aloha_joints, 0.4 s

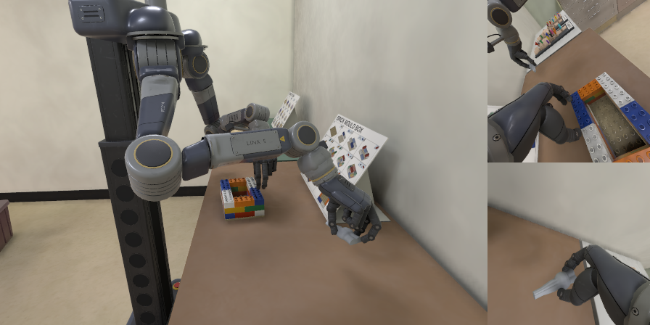R joints 75 54 -94 95 23 -65 53, 510 -365 108, 2 -2 -100, 90 -43 2, 39, tips 14 15 124, 24 60 125, 6 77 125, -10 43 56, -22 42 50. L joints 44 23 -89 108 43 -75 -28, 319 -36 100, -3 0 -100, -17 99 0, 59, tips 15 -10 124, 24 -83 125, 6 -84 125, -10 -41 63, -22 -40 58. Torso joints 638. Base. Camera 293 -917 465, -2 95 -32, 100 1 -3
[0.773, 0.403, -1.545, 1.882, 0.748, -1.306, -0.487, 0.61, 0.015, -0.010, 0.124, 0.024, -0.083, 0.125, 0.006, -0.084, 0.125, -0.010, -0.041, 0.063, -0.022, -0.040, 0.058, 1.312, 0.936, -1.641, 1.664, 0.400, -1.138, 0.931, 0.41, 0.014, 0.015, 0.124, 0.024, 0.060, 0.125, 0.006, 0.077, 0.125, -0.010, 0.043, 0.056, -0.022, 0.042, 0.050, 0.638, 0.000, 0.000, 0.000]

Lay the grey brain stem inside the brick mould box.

[0.881, 0.558, -1.432, 1.783, 0.991, -1.335, -0.710, 0.61, 0.014, -0.010, 0.124, 0.024, -0.083, 0.125, 0.007, -0.084, 0.125, -0.010, -0.041, 0.065, -0.021, -0.040, 0.059, 1.456, 0.968, -1.792, 1.807, 0.509, -0.969, 0.691, 0.25, 0.016, 0.030, 0.122, 0.023, 0.055, 0.123, 0.006, 0.068, 0.123, -0.010, 0.043, 0.056, -0.021, 0.041, 0.051, 0.638, 0.000, 0.000, 0.000]
